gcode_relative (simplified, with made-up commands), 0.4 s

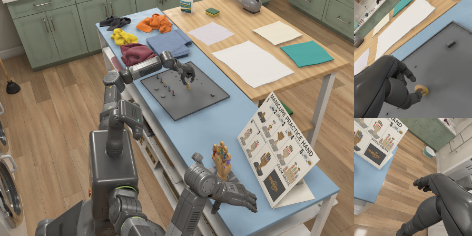R 412 -399 323, 0 0 -100, 100 0 0, 96, tips 15 -12 123, 21 106 124, 4 106 125, -13 107 122, -28 104 102. L 531 603 58, 6 2 -100, -96 -28 -7, 12, tips 15 -28 124, 15 -66 125, 6 -44 74, -10 -40 66, -21 -39 60. Base. Camera 146 -986 1296, 14 72 -68, 97 -24 -5

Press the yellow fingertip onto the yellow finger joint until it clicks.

T2 G91 G1 X0.3 Y0.2 Z-7.7 A0.0 B0.0 C0.0 S4.1
T2 M100 (thumb) 0.1 -6.5 0.5
T2 M100 (index) 0.2 3.7 0.1
